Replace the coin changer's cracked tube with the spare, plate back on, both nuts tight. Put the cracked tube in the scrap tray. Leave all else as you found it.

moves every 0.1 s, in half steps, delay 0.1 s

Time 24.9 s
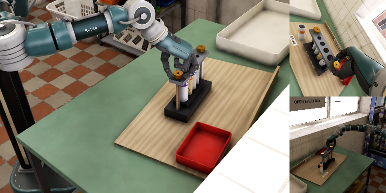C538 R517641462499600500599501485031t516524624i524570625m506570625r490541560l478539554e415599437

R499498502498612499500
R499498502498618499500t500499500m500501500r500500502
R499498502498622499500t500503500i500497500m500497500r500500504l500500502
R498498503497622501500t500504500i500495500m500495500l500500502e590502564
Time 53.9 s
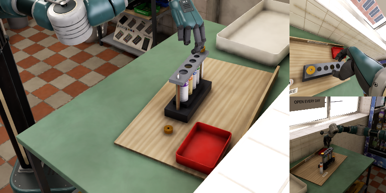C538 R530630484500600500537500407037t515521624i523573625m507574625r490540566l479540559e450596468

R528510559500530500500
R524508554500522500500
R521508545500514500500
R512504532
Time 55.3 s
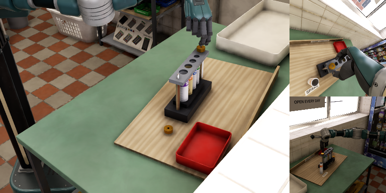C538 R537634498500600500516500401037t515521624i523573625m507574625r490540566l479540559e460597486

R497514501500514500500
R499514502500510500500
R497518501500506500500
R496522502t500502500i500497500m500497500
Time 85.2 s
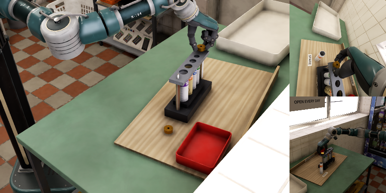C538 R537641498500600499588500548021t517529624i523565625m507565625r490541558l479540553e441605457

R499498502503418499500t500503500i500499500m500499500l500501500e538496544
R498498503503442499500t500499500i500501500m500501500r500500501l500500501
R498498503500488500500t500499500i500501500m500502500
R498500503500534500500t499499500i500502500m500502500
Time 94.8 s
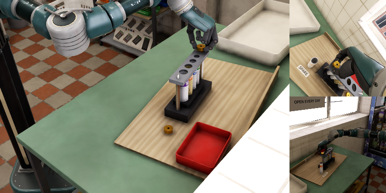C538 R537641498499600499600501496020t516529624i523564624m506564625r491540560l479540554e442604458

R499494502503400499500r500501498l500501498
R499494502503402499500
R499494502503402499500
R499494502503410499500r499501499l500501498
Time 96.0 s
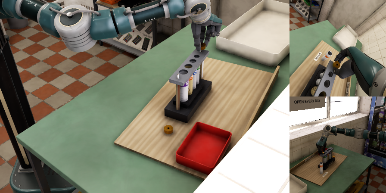C538 R538638498500600501551499586020t515529624i523564625m506565625r490542556l478542551e448604465

R502450504497506501500
R508450505500512500500
R515462510500520500500
R528484516500526500500
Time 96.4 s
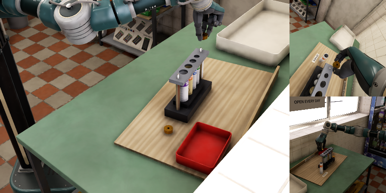C538 R539630499500600500556500583020t515529624i523564625m506565625r490542556l478542551e449599466

R536502519498530499500
R539522521498534499500
R539530521498538499500
R536538521500540500500
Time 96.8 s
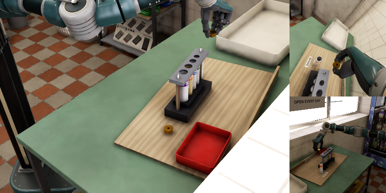C538 R547631502500600500573500569020t515529624i523564625m506565625r490542556l478542551e452598470

R536538521499540497500
R535542520498540499500
R533542519498538499500
R530544517498538499500
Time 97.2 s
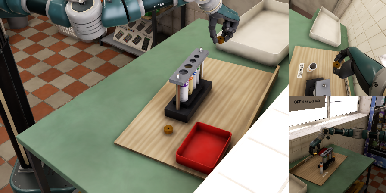C538 R555639506499600500589500546020t515529624i523564625m506565625r490542556l478542551e454601474

R528546516499540497500
R522550514499540497500
R515552510498540499500e510514528
R510556507500540500500e509514527
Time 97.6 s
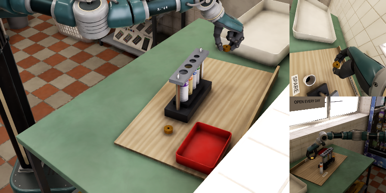C538 R560649508500600500598500521020t515529624i523564625m506565625r490542556l478542551e457603480

R508554505500540500500e511512531
R504556508500538500500
R503554507498538499500
R499556504498538499500
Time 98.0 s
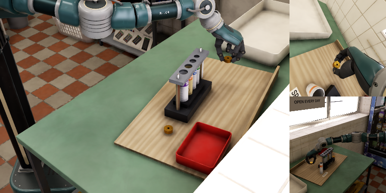C538 R563662510500600500600500490020t515529624i523564625m506565625r490542556l478542551e459607487

R499554502498538499500
R497552501498532499500
R498548503498526499500
R496542502500516500500
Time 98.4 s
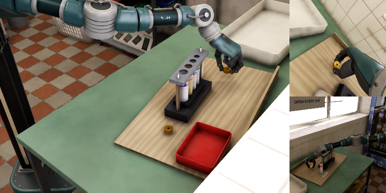C538 R563672509500600500595500470020t515529624i523564625m506565625r490542556l478542551e460611492

R496532502500510500500
R494522501
R496514502t500510497i500496499m500494498r500501500
R496504502t500503499i500499500m500498499
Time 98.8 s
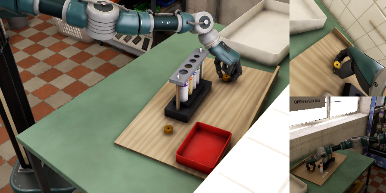C538 R563679509500600500593500464020t515529624i523564625m506565625r490542556l478542551e460614497

Rt500499500i500501500m500501500r500499500
Rt500499500i500502500m500501500r500499500
Rt500499500i500502500m500502500
Rt500498500i500503500m500502500
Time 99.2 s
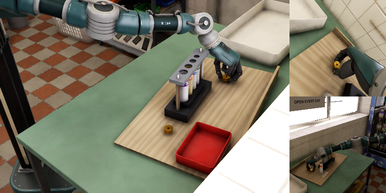C538 R563679510500600500593500464024t515527624i524566625m506567625r490542556l478542551e460614498

R496498502t500494500i500506500m500507500r500500501l500499501
Rm500506500r500498503
Rr500499506l500499504
R496492502i500502501l500499503
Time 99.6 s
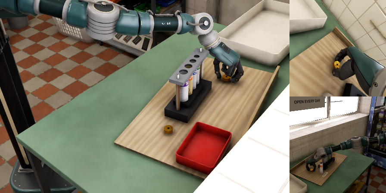C538 R563679510500600500593500464036t515522624i524572625m507573625r490540560l478541553e460615498

R496482502r500500503l501499506
R496466502t500494501i500506501m500505500r500500502
R494448501500502500500t500490501i500509500m500509500r500500502l501499504
R494430498m500508500r500500502l500500502
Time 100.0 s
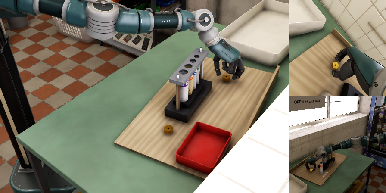C538 R563675510500600500593500464043t515518624i524577626m507576625r490540563l479539558e460613496

R492412497500504500500r500500502l500500501e502454475
R487398494500506500500e498452470
R482390488500508500500i500501500e494450465
R471392479500506500500e489456455
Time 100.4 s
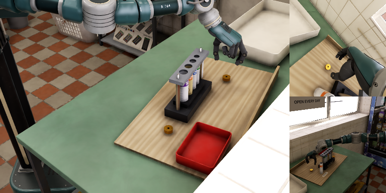C538 R562657509500600500592500461056t515511625i524582626m507583625r490540565l479539559e460605490

R461400472500506500500e483456446
R450414463500506500500e475464436
R439432455500506500500e468474429
R428454446499506502500e456486421
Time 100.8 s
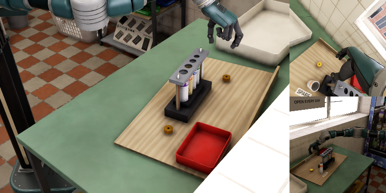C538 R552638501501600500590499456056t515511625i524583626m507583625r490540566l479539559e454595474

R421470438501506503500e448488418
R417488433501506503500
R419496437500506500500
R428504446500506500500
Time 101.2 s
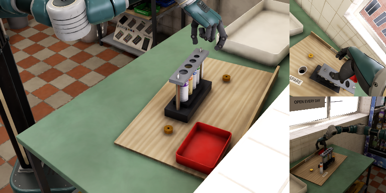C538 R536634487500600500588500452056t515511625i524583626m507583625r490540566l479539559e442594457

R442510457
R458516470
R475518484
R487514494499502502500
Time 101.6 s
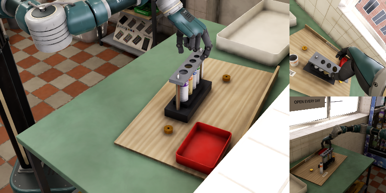C538 R528636481500600500587500451056t515511625i524583626m507583625r490540566l479539559e435595450

hold
R499500502500500500500
hold
hold
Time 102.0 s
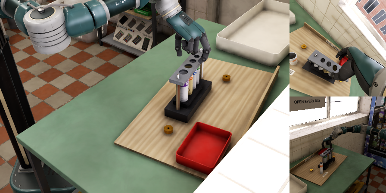C538 R527638480500600500587500451056t515511625i524583626m507583625r490540566l479539559e434596449

hold
R498506503
R499516504
R499528504
R499532502t500502500i500497500m500497500
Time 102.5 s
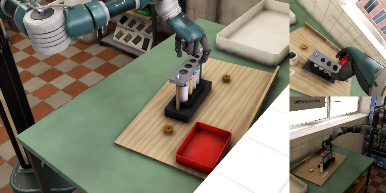C538 R528640480500600500587500451056t515511625i524583626m507583625r490540566l479539559e434597449

R496530502t500508500i500492500m500491500
R496520502t500507500i500492500
R498510503t501506499i500498499m500497499
Rt501513498i499496499m500496499r500500498l500500498
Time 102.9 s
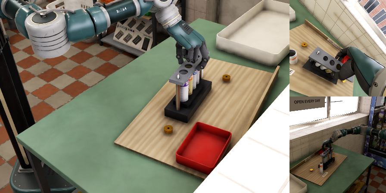C538 R528645480500600500587500451044t515516625i524576626m507576625r490540566l479539559e434599449

Rt502520496i499492499m499492498r500500497
Rt501519496i499491499m499491498l501500497
Rt501521495i499489498m500488497r500500497
Rr500500497l501501498
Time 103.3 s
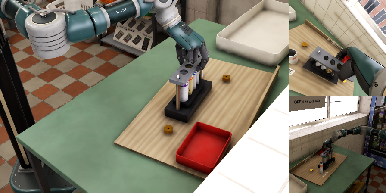C538 R528645480500600500587500451041t515519624i523575625m506575625r491540562l479539556e434599449

Rm500489497l500500498
R499494502r500500497l500500498
R499484502
R499472502r500501497l500501498
R498460503e500484500
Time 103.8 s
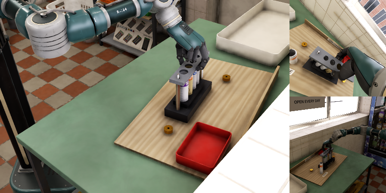C538 R528645480500600500587500451041t515519624i523574625m507574625r491540559l479540554e434599449

R494456501e501478498
R491452499t502522495r499501499l500501498
R478456490
R463458480
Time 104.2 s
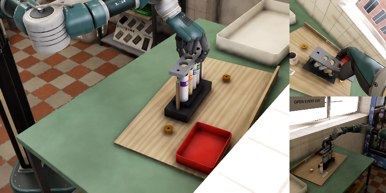C538 R527637480500600500587500451040t515519624i523574625m507574625r490541557l479541552e434596449

R437478468r500502499
R419494459
R409514452
R411530453
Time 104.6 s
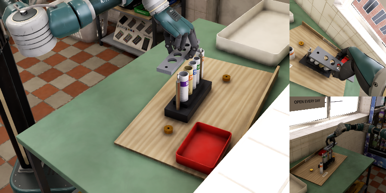C538 R514632473500600500587500451040t515519624i523574625m507574625r490543556l478541551e419595439

R418548458e414504463
R428566464e423502471
R439586469
R453600476
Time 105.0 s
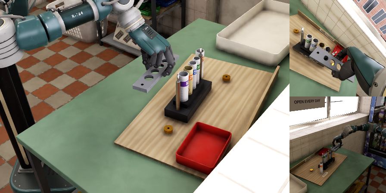C538 R499643464500600500587500451040t515519624i523574625m507574625r490543556l478541551e404596433

R465606484
R475606491
R483600493
R489588498
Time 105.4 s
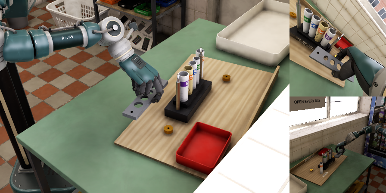C538 R493662461500600500587500451040t515519624i523574625m507574625r490543556l478541551e400598432

R493570500
R497550501
R499532502
R498520503
